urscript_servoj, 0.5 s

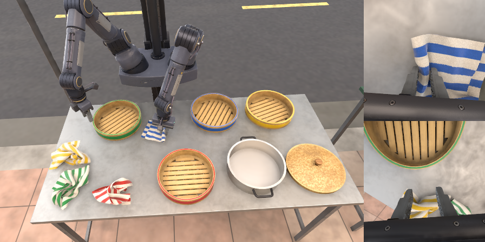R joints -5 31 -27 96 -7 49 33, 468 -346 931, 0 0 -100, 74 68 0, 40. L joints -20 67 -2 92 -26 30 24, 460 8 754, -2 -7 -100, -31 -95 7, 20. Torso joints 531. Base. Camera 1286 64 1796, -65 4 -76, 8 100 -2
servoj([-0.0810, 0.5468, -0.4761, 1.6715, -0.1211, 0.8622, 0.5800]) # right
rq_move(162) # right
servoj([-0.3437, 1.1671, -0.0401, 1.6095, -0.4590, 0.5167, 0.4254]) # left
rq_move(208) # left
set_torso([0.531])
set_base([0.000, 0.000, 0.0000])

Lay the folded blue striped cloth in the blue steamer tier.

servoj([-0.0812, 0.5468, -0.4761, 1.6709, -0.1211, 0.8630, 0.5801]) # right
servoj([-0.3611, 1.1776, -0.0424, 1.6092, -0.4554, 0.5101, 0.4403]) # left
rq_move(240) # left
